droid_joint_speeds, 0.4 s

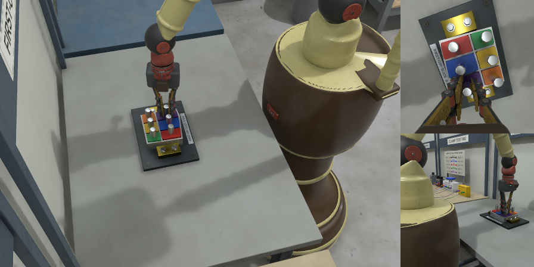R joints 11 16 39 95 0 30 -74, 537 -99 888, 0 0 -100, 89 -46 0, 16. Torso joints 263. Camera 847 754 1866, -29 -57 -77, -90 44 0

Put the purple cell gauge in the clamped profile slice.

[0.00, 0.00, 0.00, 0.00, 0.00, 0.00, 0.00, 0.76, 0.000]
